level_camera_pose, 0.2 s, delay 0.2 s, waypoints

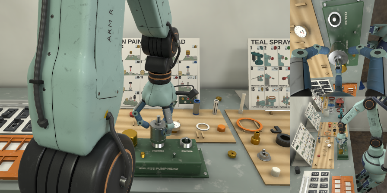R 38 396 584, 0 100 1, -61 1 -79, 52, tips 0 -34 135, 30 17 135, -29 17 135. Base. Camera 501, 0 45 89, 100 0 0
R509599396500600501439501421052t500500500i500500500m500500500 B500500500

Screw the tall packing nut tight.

R510599396501600501437501423051t500502498i498499499m502499499
